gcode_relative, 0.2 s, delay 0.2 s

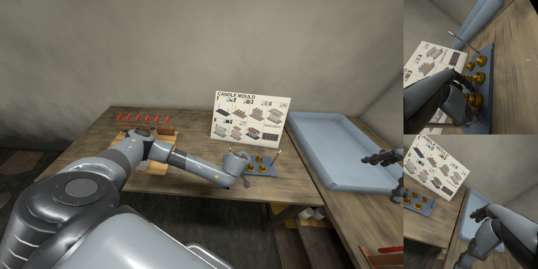R 515 -329 298, 0 -1 -100, 99 15 -1, 96, tips 17 -13 122, 29 106 123, 6 107 125, -18 107 121. L 555 41 38, 21 24 -95, -89 46 -8, 29, tips 17 -16 124, 26 -78 125, 6 -44 72, -13 -40 65. Base. Head 27 45. Camera 123 37 647, 63 32 -70, 46 -89 0

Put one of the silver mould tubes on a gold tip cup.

T2 G91 G1 X-2.7 Y-0.5 Z23.8 A0.0 B0.0 C0.0 S27.1
